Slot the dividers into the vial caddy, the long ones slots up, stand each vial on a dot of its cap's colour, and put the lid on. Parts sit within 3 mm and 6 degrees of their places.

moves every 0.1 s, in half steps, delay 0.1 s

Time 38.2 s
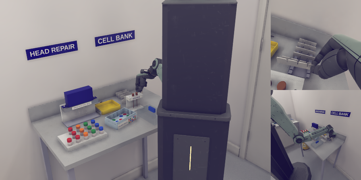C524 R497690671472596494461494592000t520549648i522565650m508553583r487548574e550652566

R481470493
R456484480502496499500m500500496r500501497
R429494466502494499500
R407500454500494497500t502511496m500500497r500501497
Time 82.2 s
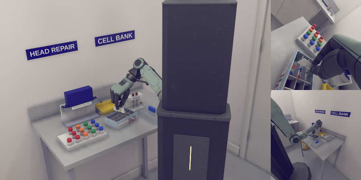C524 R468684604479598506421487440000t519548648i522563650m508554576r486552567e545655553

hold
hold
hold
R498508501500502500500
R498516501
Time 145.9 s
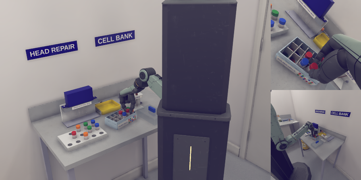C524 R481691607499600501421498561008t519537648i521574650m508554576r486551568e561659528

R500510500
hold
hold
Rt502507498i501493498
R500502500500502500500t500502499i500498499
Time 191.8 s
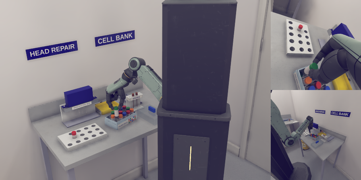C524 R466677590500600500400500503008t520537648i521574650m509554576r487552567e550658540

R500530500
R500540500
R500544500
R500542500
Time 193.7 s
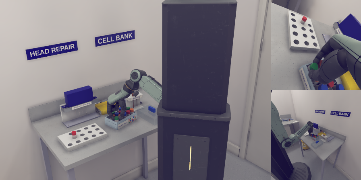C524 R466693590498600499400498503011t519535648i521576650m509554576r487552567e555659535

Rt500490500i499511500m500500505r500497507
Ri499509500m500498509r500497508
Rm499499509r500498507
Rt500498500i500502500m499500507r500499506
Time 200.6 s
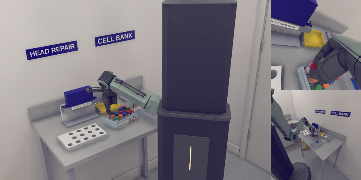C524 R455689601501600499502501600008t520537648i522574649m508554576r487551568e535656540

R502518499
R500510500
hold
hold
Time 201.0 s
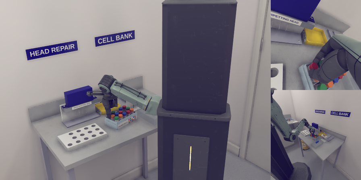C524 R455693601501600499502501600008t520537648i522574649m508554576r487551568e536656540

R500500500500502500500t501507498i500494498r500501499
R500500500500504500500t500502500i500498500r500501500
Rt500499500i500501500r500499500
Rr500499501
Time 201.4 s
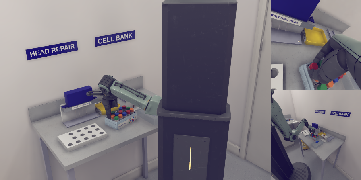C524 R455693601501600499503501600009t520537648i521575650m508554576r487552567e536656540

Rt500499500
Rt500499500i500501500
Rt500497500i500503500
Rt500494500i499507500m500499503r500499503
Ri499506500m500500507r500499506
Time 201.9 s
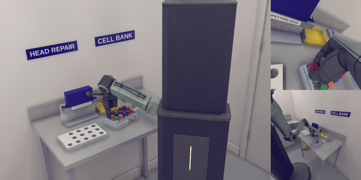C524 R455693601501600499504501600013t519534649i521578650m508554576r487551568e536656540

Rm500500507r500499507
Rm500500507r500499507
R500492500m500500503r500499505
R500482500m500500503r500499504
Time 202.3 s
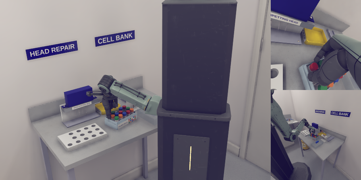C524 R455693601501600499504501600020t519529649i520583650m508553585r487549577e536656540

R500478500m500500503r500500502
R502482499
R500488500m500500502
Rm500500502
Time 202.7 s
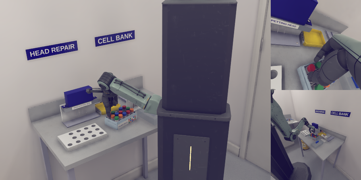C524 R455689600500600499504501600020t519529649i520583650m508553588r487548580e535656540

R500500500
Rm500499501
hold
R500492500e500492500
R500480500e500480500
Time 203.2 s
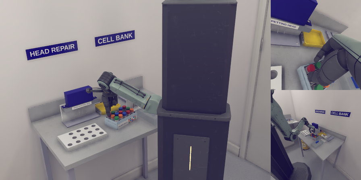C524 R455688600501600499504501600020t519529649i520583650m508552589r487548580e535656540

R500466500e500466500
R500454500e498458501
R500444500e496456501
R500450500e498458501
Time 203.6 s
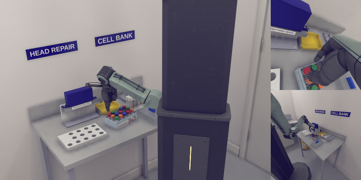C524 R455680601501600499504501600020t519529649i520583650m508552589r487548580e534649540

R500460500e500460500
R500464500e500460500
R500460500e500460500
R500458500e500460500
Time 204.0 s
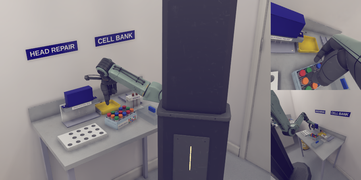C524 R455670601501600499504501600020t519529649i520583650m508552589r487548580e534640540

R500460500e500460500
R500460500e500460500
R500462500e500460500
R500466500e502460499
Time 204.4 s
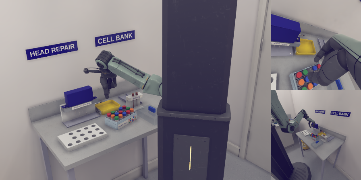C524 R455661601501600499504501600020t519529649i520583650m508552589r487548580e534631540

R500476500e504464499
hold
hold
hold
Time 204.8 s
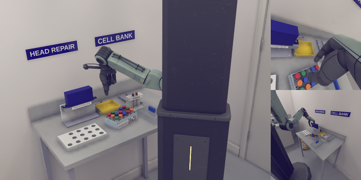C524 R455657600501600499504501600020t519529649i520583650m508552589r487548580e534624540

hold
hold
R506498500
R510498502500498500500
R524500506500496500500
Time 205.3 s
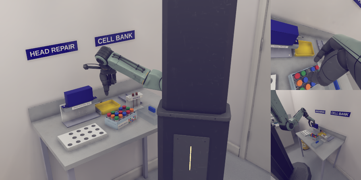C524 R455657601501600499504501600020t519529649i520583650m508552589r487548580e535624540

R539500509500494500500
R556500513502492499500
R567500516502492499500
R570500516501498502500
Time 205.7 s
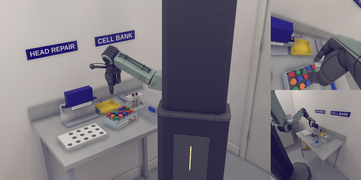C524 R463657602501600500499500600020t519529649i520583650m508552589r487548580e542626538

R570500516501504502500
R570500516502510499500
R570500516502518499500
R570500516502528499500
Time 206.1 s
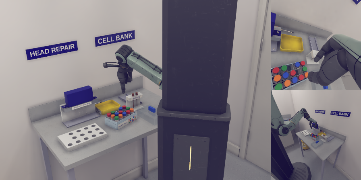C524 R479657606500600500501500600020t519529649i520583650m508552589r487548580e553627534

R571500518502536499500
R570500519502544499500
R570500516502552499500
R570502516502560499500
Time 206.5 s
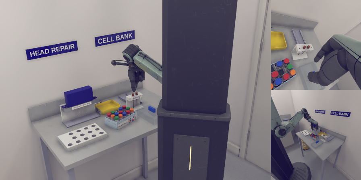C524 R494657610500600501527499596020t519529649i520583650m508552589r487548580e557628532

R568508518502566499500
R565524517500566497500
R556542515500562497500
R542558512500548497500
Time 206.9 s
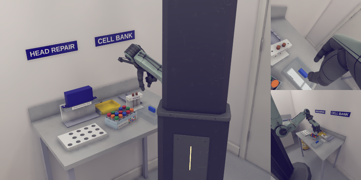C524 R510660614500600501568499573020t519529649i520583650m508552589r487548580e555627534

R526566506500530497500
R513568502502514499500
R503568500
R500564500500502500500
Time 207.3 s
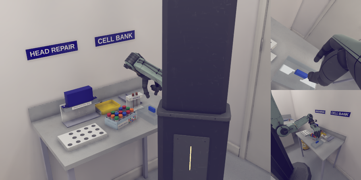C524 R516674616502600502584498554020t519529649i520583650m508552589r487548580e553627536

R500558500
R500540500
R500520500
R500508500
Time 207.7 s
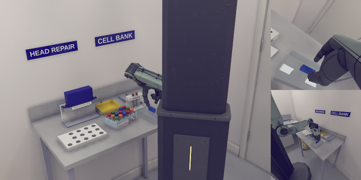C524 R516686616502600501585497553020t519529649i520583650m508552589r487548580e554627536

hold
hold
R499514498t500502500
R500530497t500505500i500496500
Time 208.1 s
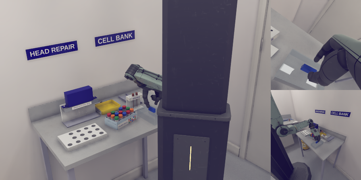C524 R516687616502600502585498553020t519529649i520583650m508552589r487548580e554627536

R500530497
R500522500t500504500
R500514500t500504500i500496500
R500508500t500504500
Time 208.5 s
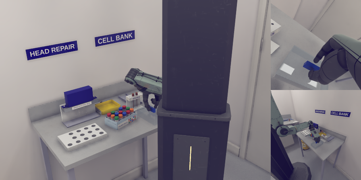C524 R516693615502600501585498553013t519534649i521580650m508552589r487548580e553627536

R500504500t500504500i500496500
Rt500504500i500496500
Rt500504500i501496500
Rt500504500i501496500
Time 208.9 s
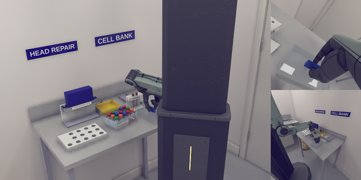C524 R516694615502600501585498553006t520538649i521575650m508552589r487548580e553627536

R500500500t500504500i501496500
Rt500504500i500496500
Rt500502499i500498499
Rt501509497i501492497m500500498r500500498
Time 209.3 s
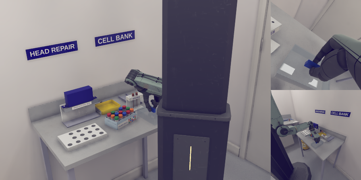C524 R516694615502600502585498553001t520542649i522572650m508552589r487548580e553627536

Rt501515495i502486495m500500496r500500496
R500498500t502517494i503484494
R500490500m500500496r500500496
R500480500m500500496r500500497
R500460500500498500500m500500496r500500497
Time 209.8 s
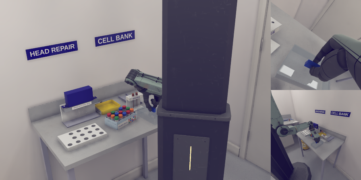C524 R516693615502600501585498553000t520543648i522571649m508552585r487549575e553627536

R497440500m500500496r500501497
R493432498500492500500
R486436496499482498500m500500496r500501497
R472452492499468498500
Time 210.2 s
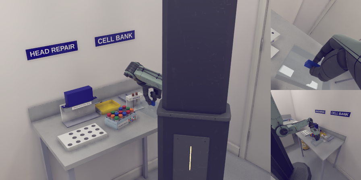C524 R515682615502600502583498556000t520543648i522571649m508552580r487549572e554627535

R459470493500456500500m500501497r500501497
R450486491500446500500
R447496490500440500500
R445500489501438502500m500501499r500501499
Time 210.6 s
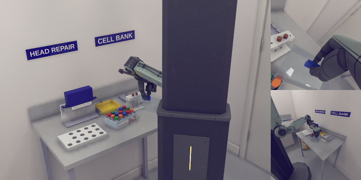C524 R507674613502600502561497579000t520543648i522571649m508553577r487550568e557628532

R445500489500438503500
R444500487500438503500
R445498489500438503500
R445500489500438503500
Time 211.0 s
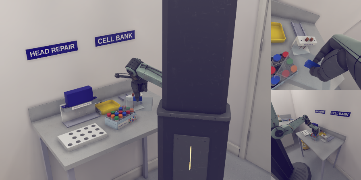C524 R495674611501600502518498598000t520543648i522571649m508554576r487551567e562628528

R445500489500438503500
R445500489501438502500
R447500490500440503500
R447500490500442503500
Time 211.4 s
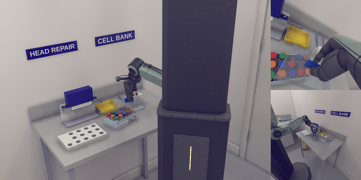C524 R483674608500600503471498596000t520543648i522571649m508554576r487551567e563627527

R452498491500448503500
R465500493498460501500
R479500497498474501500
R489502499500488503500
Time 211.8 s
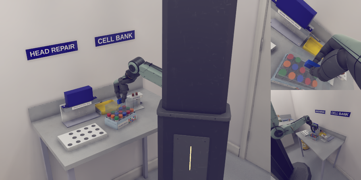C524 R473674606499600502437498578000t520543648i522571649m508554576r487551567e561628529

R494504500500496503500
hold
hold
hold
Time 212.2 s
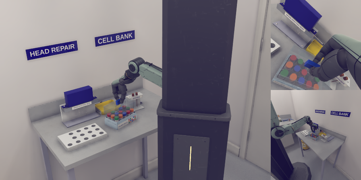C524 R471675606498600502433497574000t520543648i522571649m508554576r487551567e560628529

Rt503516495r499499502
hold
hold
Rr500498502
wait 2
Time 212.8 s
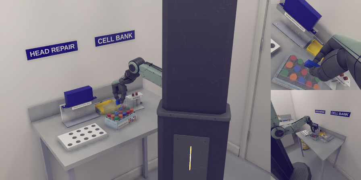C524 R471675606498600502433497574000t520543648i522571649m508554576r486549570e560628529

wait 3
R504510502500502500500
R504522502500504500500
R503528503
R501526502
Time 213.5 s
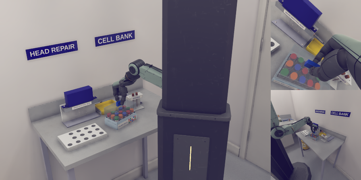C524 R471678607498600502434497575000t520543648i522571649m508554576r486549571e560628529

R500520500
R499516498
R500512500
R500510500
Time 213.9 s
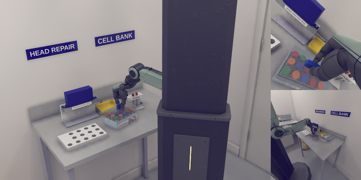C524 R471683607498600502434497575000t520543648i522571649m508554576r486549571e561628529

R502512499
R502516499
hold
R502510499
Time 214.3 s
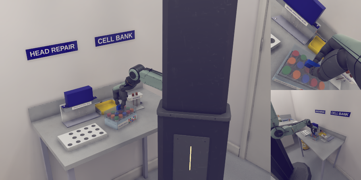C524 R471684607498600502434497575000t520543648i522571649m508554576r486549571e561628529

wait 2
R502514499t501508498i501492498r500499501
R502518499t500499500i500499500r500500501
R502524499i500501500r500501500
R503532497t500499500r500501499
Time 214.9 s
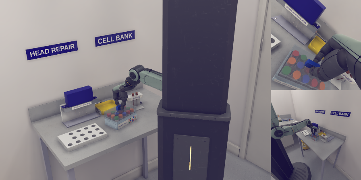C524 R471685607497600502434496575001t520543648i522572650m508554576r486548572e560628529

R502532499t500498500i500501499
R503526500
R503522500t500493501i499504500m500500501r500499501
R502520499t500487502i498509501m500499506r500499504
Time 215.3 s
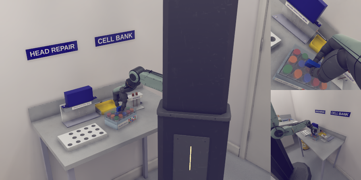C524 R471687607497600502434497575002t520543647i522573649m508554576r486549571e560628529

R502506499t500484502i498511501m500499507r501499506
R502492499t500482503i498511501m500497507r501500506
R502480499t499485502m500498505r500500505
R502472499t500496500i500499500m500498505
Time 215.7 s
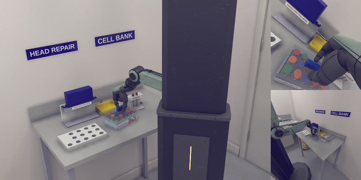C524 R471686607498600502434498575022t520528649i520585650m508552584r487548577e560628529

R502480499t500504500i500495500m499500503
Rt500507500m499500503
Rt500505500m500501502
R498500501i500499500m500501502
